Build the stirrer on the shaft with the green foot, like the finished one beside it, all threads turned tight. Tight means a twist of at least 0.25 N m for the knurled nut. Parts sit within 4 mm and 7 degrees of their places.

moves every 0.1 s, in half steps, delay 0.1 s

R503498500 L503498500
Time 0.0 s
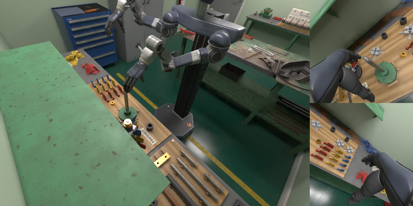C547 R439606511500600500423500437096t515488623i521606624m504606625r487607622l472604602e476603587 L480631403500600500577500564096t515512623i521394624m504394625r487393622l472396602e532633463

hold
Ri501500500r500489501l500498501
Ri502500500m501500500r500458494l502476507
Ri502500500m502500500r502437467l506446496
Rm502500500r503449447l507439468
Rr502477457l505461455
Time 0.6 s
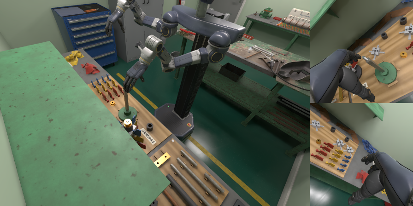C547 R439606511500600500423500437096t515488623i523605624m505606625r488562613l474577609e476603587 L480631403500600500577500564096t515512623i521394624m504394625r487393622l472396602e532633463

Rl501489465
Rr500500496l500500486
Rr500500498l501500497
Rr500500498l501500498 L515500496500496500500
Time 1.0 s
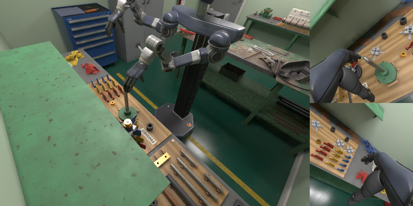C547 R439606511500600500423500437096t515488623i523606624m506606625r490539571l478538564e476603587 L480631403500600500577500564096t515512623i521394624m504394625r487393622l472396602e532633463

Rr500500498 L531500491499490502500
Rr500500498 L558502480498480503500
Rr500500498l500500498 L588502467498470503500
L610504460496462502500
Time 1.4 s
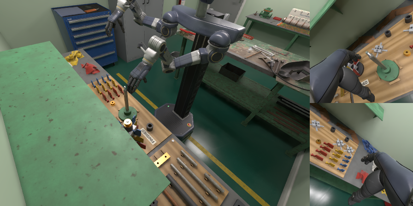C547 R439606511500600500423500437096t515488623i523606624m506606625r490539568l479538562e476603587 L486631401499600499571501570096t515512623i521394624m504394625r487393622l472396602e533636463

L619504457496458502500
Rr500501499l500501499 L622504457496458502500e513524492
L622502457494458501500e505508506
L622502460494458501500e503504502
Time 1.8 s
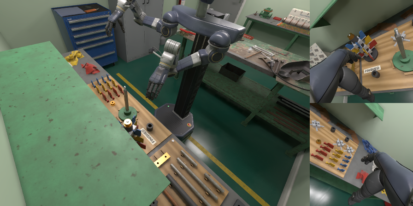C547 R439606511500600500423500437096t515488623i523606624m506606625r490539567l479539560e476603587 L510632392497600495548505588096t515512623i521394624m504394625r487393622l472396602e536643461

L622502460496458499500e503508485
L622500460496460499500e496496485
L624498461496462499500e492488484
L624498464497462498500e493488468
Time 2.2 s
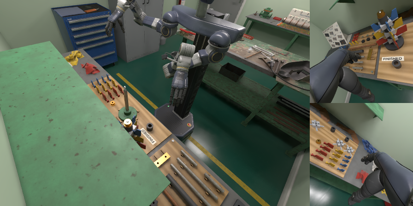C547 R439606511500600500423500437096t515488623i523606624m506606625r490540566l479539559e476603587 L536632384499600491519509598096t515512623i521394624m504394625r487393622l472396602e536643460

L626496465500464497500
L625494466501466498500
L627492468501466498500
L625490469503468500500
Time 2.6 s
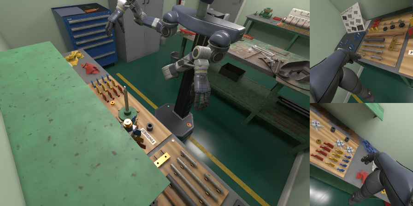C547 R439606511500600500423500437096t515488623i523606624m506606625r490540566l479539559e476603587 L563631377502600490492510599096t515512623i521394624m504394625r487393622l472396602e535640450

L626490472504470501500
R504498501 L626490475504470501500e514456404
L626488475504472501500e520452404
L626486475504474501500
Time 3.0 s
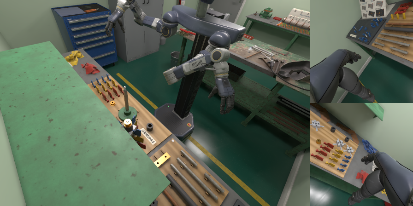C547 R439606511500600500423500437096t515488623i523606624m506606625r490540566l479539559e476603587 L590629372503600494469507595096t515512623i521394624m504394625r487393622l472396602e537631429

L627486478503474502500
L628486479503474502500
L628486479503474502500
L623486480503476502500
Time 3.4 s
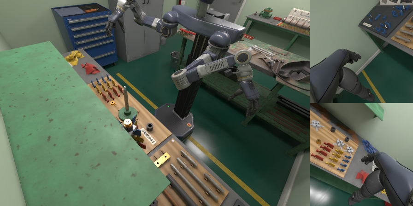C547 R439606511500600500423500437096t515488623i523606624m506606625r490540566l479539559e476603587 L617626367502600498451503587096t515512623i521394624m504394625r487393622l472396602e548620407

L619486482502476501500
L597488485502480501500
L566492491500488500500e539480474
L535496496498494499500e518490488
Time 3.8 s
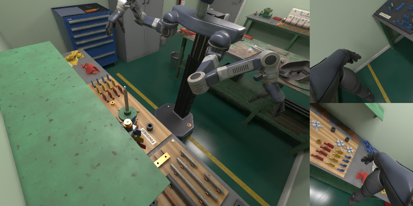C547 R439606511500600500423500437096t515488623i523606624m506606625r490540566l479539559e476603587 L640624364500600501437500578096t515512623i521394624m504394625r487393622l472396602e565613392

hold
L502498501
hold
hold
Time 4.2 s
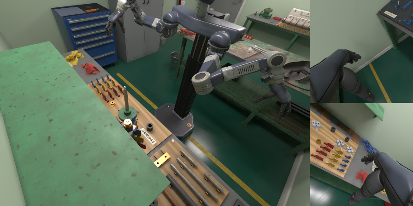C547 R439606511500600500423500437096t515488623i523606624m506606625r490540566l479539559e476603587 L646623363500600501434500575096t515512623i521394624m504394625r487393622l472396602e568611390

hold
hold
L503500502
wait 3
R502494501e500494500 L502494501e499496502
R502484501e500484500 L502484501e499482502
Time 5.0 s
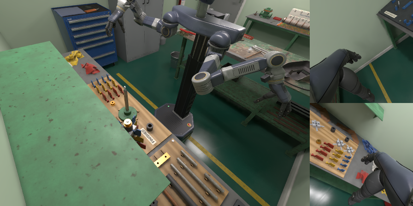C547 R439606510500600500423500437096t515488623i523606624m506606625r490540566l479539559e476603587 L647623363500600500434500575096t515512623i521394624m504394625r487393622l472396602e568611390

R502470501e498472499 L502472501e496470502
R503458502e498460499 L502458501e500462500
R503446502e498450496 L502446501e503452500
R503446502e498450496 L503446502e503450500
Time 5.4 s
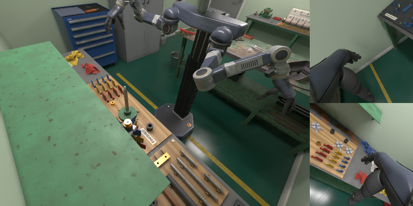C547 R439599511500600500423500437096t515488623i523606624m506606625r490540566l479539559e476597587 L646616363500600500434500576096t515512623i521394624m504394625r487393622l472396602e568605390

R502450501e497452498 L503452502e500454500
R502454501e498454499 L502454501e499456502
R502454501e498454499 L502454501e497456500
R502458501e498458499 L502458501e499460502
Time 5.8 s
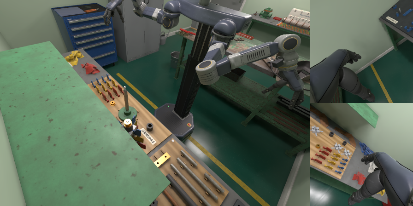C547 R439589511500600500423500437096t515488623i523606624m506606625r490540566l479539559e476586586 L647606363500600500434500575096t515512623i521394624m504394625r487393622l472396602e568595390

R502458501e498460499 L502460501e499460502
R504458501e498458499 L503458502e499458502
R504460501e500458500 L503460502e496458502
R502470501e502466501 L503470502e498466503
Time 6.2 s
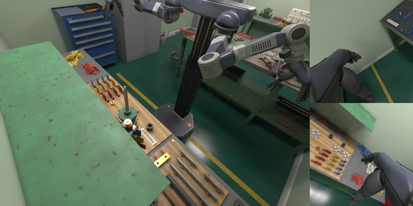C547 R439579510500600500423500437096t515488623i523606624m506606625r490540566l479539559e476577586 L647596363500600500434500575096t515512623i521394624m504394625r487393622l472396602e568585390

R500484503e499480502 L502484501e496484502
hold
hold
hold
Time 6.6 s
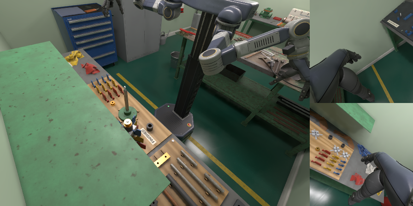C547 R439576511500600500423500437096t515488623i523606624m506606625r490540566l479539559e476572587 L647593363500600500434500575096t515512623i521394624m504394625r487393622l472396602e568581390

hold
hold
B503501499
B510504496
B520509492
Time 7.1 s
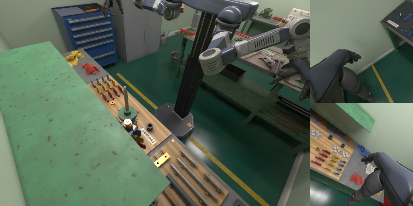C547 R439576511500600500423500437096t515488623i523606624m506606625r490540566l479539559e476572586 L646593363500600500434500576096t515512623i521394624m504394625r487393622l472396602e567581390

R497500493 B530513488
B539516484
B546518482
B551520480
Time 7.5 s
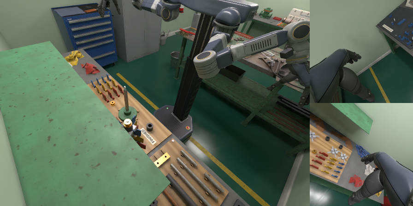C547 R433576505500600500420500439096t515488623i523606624m506606625r490540566l479539559e473572579 L636592350500600500437500578096t515512623i521394624m504394625r487393622l472396602e557581379

B553521479
B553522478
B552521479
B549520480
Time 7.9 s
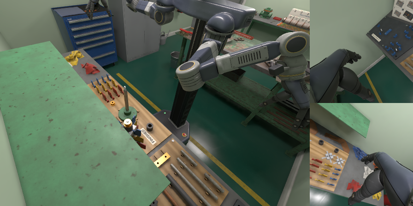C547 R420576492500600500417500445096t515488623i523606624m506606625r490540566l479539559e465572564 L612593325501600501442500582096t515512623i521394624m504394625r487393622l472396602e537581360

B544518483
B537515486
B528511489
B518507492
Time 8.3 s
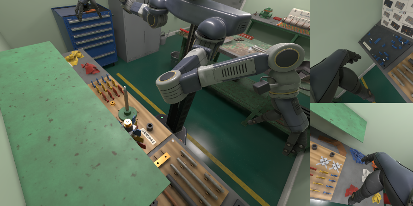C547 R409576481500600500414500449096t515488623i523606624m506606625r490540566l479539559e458572552 L592593304501600501447500585096t515512623i521394624m504394625r487393622l472396602e519581344

L506496510 B508504496
hold
hold
hold
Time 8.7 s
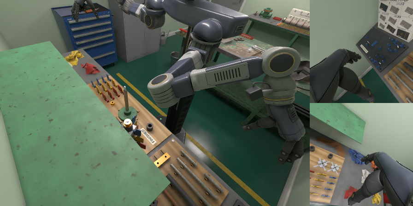C547 R407576480500600500413500450096t515488623i523606624m506606625r490540566l479539559e456572549 L587593300501600500448500585096t515512623i521394624m504394625r487393622l472396602e514580340

hold
hold
hold
hold
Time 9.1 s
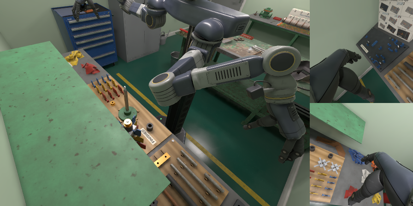C547 R407576480500600500413500450096t515488623i523606624m506606625r490540566l479539559e456572549 L587593301501600500448500585096t515512623i521394624m504394625r487393622l472396602e514581341

hold
R506510492498496499500t500502501i500496501m500498500
R505526476498490499500t500510501i500486501m500489500
R503548453496480498500t500511501i501486501m500488500 L500500500
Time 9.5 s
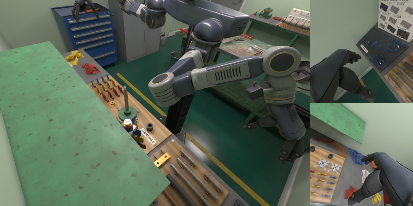C547 R407577479501600500414500449096t515488623i523604625m506606625r490540566l479539559e456573549 L587593301500600500448500585096t515512623i521394624m504394625r487393622l472396602e514581340

R504568433494472495500t500513501i501490500m500488500
R506580420493468492500t500505500m500495500e476558471
R507582417493466492500t500505500m500495500e476554466
R509582418493466492500t500507500i499496500r500500499e476554459
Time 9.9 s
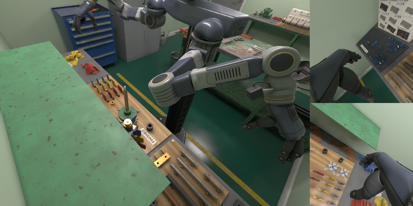C547 R408590466505600496425501434074t515502625i524590626m506592625r490540566l479539559e451583544 L587593300501600500448500585096t515512623i521394624m504394625r487393622l472396602e514581340

R509584418491466491500t500502500i500499500r500500499e479560456
R510584416492468489500r500501500e478554449
R510584416494468490500i500502500r500500501e478546445
R510584416494470490500e478542440
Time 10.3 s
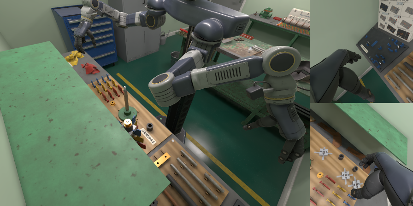C547 R410609447514599493444502417068t515505625i524588626m506589625r490540566l479539559e447595534 L587593300500600500448500585096t515512623i521394624m504394625r487393622l472396602e514581340

R511584414495470488500e480540437
R513584415495472488500e480536432
R514582418495474488500
R515584418495476488500
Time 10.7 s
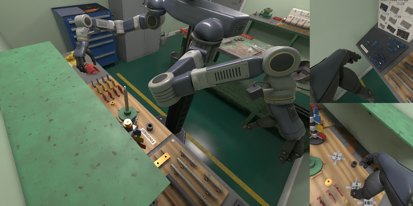C547 R413628428524597494465503406070t515505624i524589626m506589625r490540567l479539559e442603520 L587593300501600500448500585096t515512623i521394624m504394625r487393622l472396602e514581340

R517584419496478489500
R519584420496482489500
R520584418495484491500e497518420
R522584419495486491500
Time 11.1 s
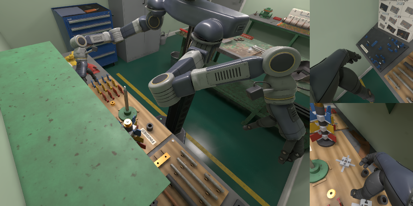C547 R417646410534594497482504402070t515505624i524589626m506589625r490540567l479539559e441610504 L587593300501600500448500585096t515512623i521394624m504394625r487393622l472396602e514581340

R523582422497488492500
R524582423496492494500
R525580426495496496500
R527576431
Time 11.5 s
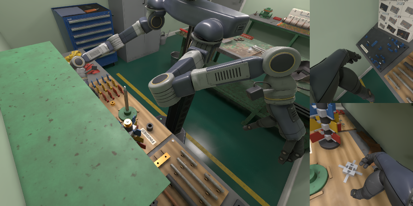C547 R422665392541591499491503400070t515505624i524589626m506589625r490540567l479539559e442613485 L587593300501600500448500585096t515512623i521394624m504394625r487393622l472396602e514581340

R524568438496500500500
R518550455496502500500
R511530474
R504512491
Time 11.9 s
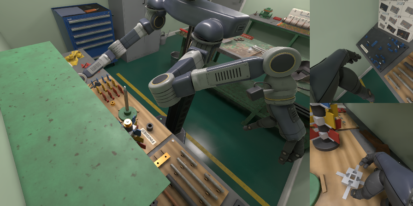C547 R427680379542591497492501400070t515505624i524589626m506589625r490540567l479539559e448615468 L587593300500600500448500585096t515512623i521394624m504394625r487393622l472396602e514581340

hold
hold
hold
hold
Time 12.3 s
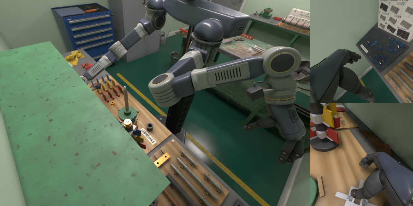C547 R428681377542591496491500400070t515505624i524589626m506589625r490540567l479539559e449615466 L587593300500600500448500585096t515512623i521394624m504394625r487393622l472396602e514581340

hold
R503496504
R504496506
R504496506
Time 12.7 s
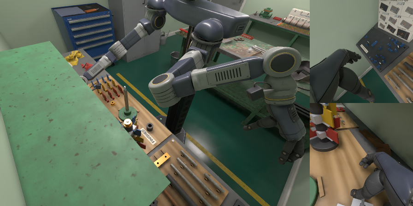C547 R428681377542591496491500400070t515505624i524589626m506589625r490540567l479539559e449615466 L587593300500600500448500585096t515512623i521394624m504394625r487393622l472396602e514581340

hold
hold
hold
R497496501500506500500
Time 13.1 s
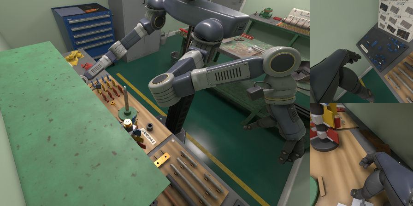C547 R428681377542591496491500400070t515505624i524589626m506589625r490540567l479539559e448616467 L587593300500600500448500585096t515512623i521394624m504394625r487393622l472396602e514581340

R493494501502516501500
R486488502504528502500e490504529
R479484503504536500500e487500536
R475480506504540500500e487496536
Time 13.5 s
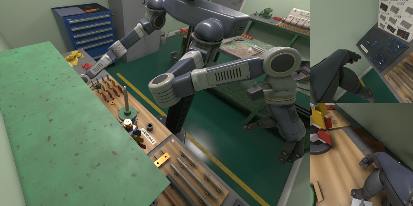C547 R425680377541591492476502403070t515505624i524589626m506589625r490540567l479539559e448616471 L587593300500600500448500585096t515512623i521394624m504394625r487393622l472396602e514581340

R475480510506542501500
R478480514508540502500
R480484517508538502500
R484486523506538501500
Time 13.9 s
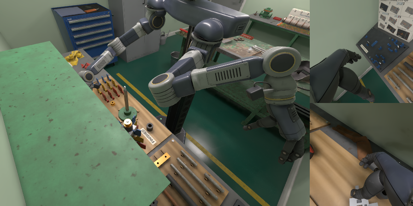C547 R420676378536592485449507414070t515505624i524589626m506589625r490540567l479539559e445616479 L587593300500600500448500585096t515512623i521394624m504394625r487393622l472396602e514581340

R488488525506536501500
R491490527506536501500
R495494529505536503500e496498527
R500498531503538504500e500506527
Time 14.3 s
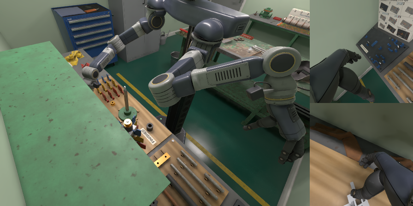C547 R417674383530593480427509432070t515505624i524589626m506589625r490540567l479539559e443615486 L587593300500600500448500585096t515512623i521394624m504394625r487393622l472396602e514581340

R504500533503540504500 L501498503
R509504536501542503500
R512510539500544504500
R515514543497548505500
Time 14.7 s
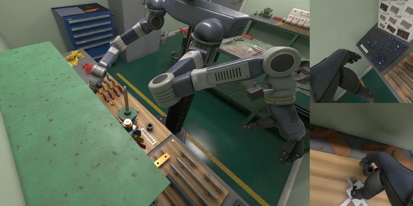C547 R417675390521594474410508457070t515505624i524589626m506589625r490540567l479539559e445618492 L587593300500600500448500585096t515512623i521394624m504394625r487393622l472396602e514581340

R518518545493550505500e543546521
R521522544488550505500e552548521
R521524539486546506500
R516520530488534505500
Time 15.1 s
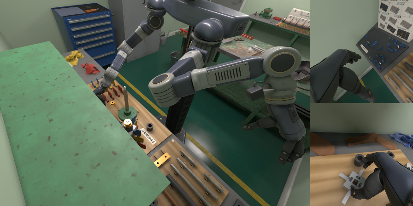C547 R420679398505593463400502492070t515505624i524589626m506589625r490540567l479539559e454628498 L587593300500600500448500585096t515512623i521394624m504394625r487393622l472396602e514581340

R511512519491520505500
R505506509
R502502505499502502500
hold
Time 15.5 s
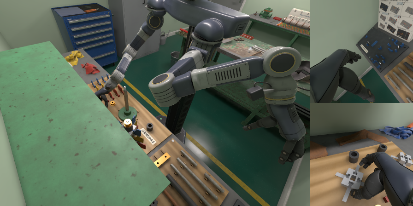C547 R422681401498591458400500505070t515505624i524589626m506589625r490540567l479539559e463635500 L587593300500600500448500585096t515512623i521394624m504394625r487393622l472396602e514581340

hold
R500514496501500498500t500504500i500497500m500496500
R499528488t500505500i500496500m500495500
R498534486i500496500m500495500
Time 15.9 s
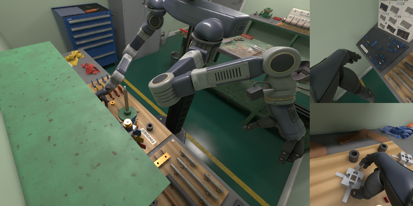C547 R422684401498591458400500505066t515506624i524588626m506587625r490540567l479539559e463635499 L587593300500600500448500585096t515512623i521394624m504394625r487393622l472396602e514581340

R498532486t500504500i500496500m500495500e494498481
R501526489t500504500i500496500m500495500e494498486
R501516494t500504500i500496500m500495500e496498489
R501508498t500504500i500495500m500495500
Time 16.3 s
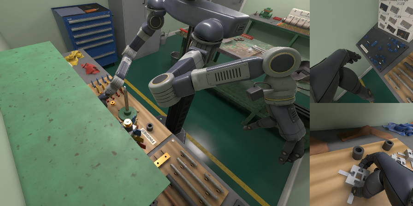C547 R421690398498591458400500505057t515511624i524583626m506582625r490540567l479539559e462635496 L587593300500600500448500585096t515512623i521394624m504394625r487393622l472396602e514581340

Rt500499500i500495500m501500500
Ri500495500
Rt500503500i500499500m500498500r500500499
Rt500513499i500496499m499495499r500500497l500500499
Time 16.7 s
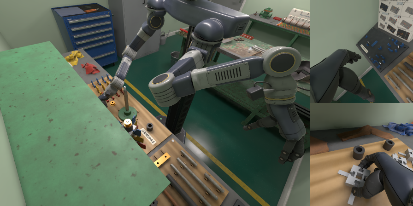C547 R421690397498591458400500505054t515510625i524579626m507580625r490540567l479539559e462635495 L587593300500600500448500585096t515512623i521394624m504394625r487393622l472396602e514581340

Rt501521498i499493499m499491499l501500497
Rt501522497i499491499m499490498r500500497
R500500504t502522497i499490499m500489498r500500497l501501497
R500496504i499489499r500500497
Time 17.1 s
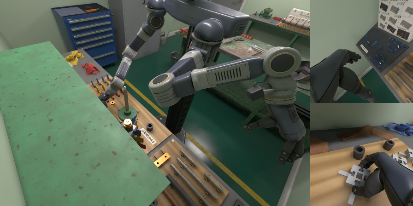C547 R422690397498591458400500505051t515513625i524578625m506579625r490540563l479539557e462635495 L587593300500600500448500585096t515512623i521394624m504394625r487393622l472396602e514581340

R501488503r500500497l500500498
R505466503498498499500r500500497l500500498
R514438503497492501500
R532412502499484502500r500501497l500501498e484486523
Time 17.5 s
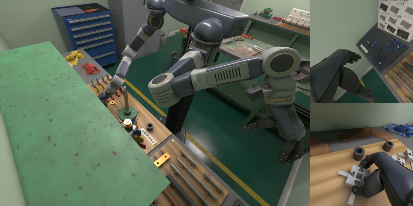C547 R422686397499591458400500504050t515513625i523578626m506578625r490540559l479540554e462635496 L587593300501600500448500585096t515512623i521394624m504394625r487393622l472396602e514581340

R549394504500478500500e477480524
R555390507498472499500e477478524
R556392508498470499500r500501499l500501498e473476523
R556394508501468498500e468470515
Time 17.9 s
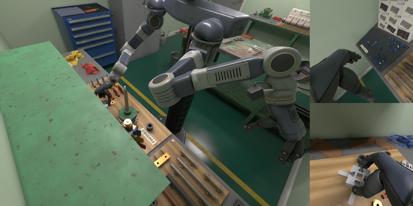C547 R432665398506590458401500486050t515513625i523578626m506578625r490541557l478541552e459632501 L587593300500600500448500585096t515512623i521394624m504394625r487393622l472396602e514581340

R555392507501466498500e463464508
R551390505498466499500r499501499e458458504
R553390501497466496500e455454496
R555392498497466496500e454450484
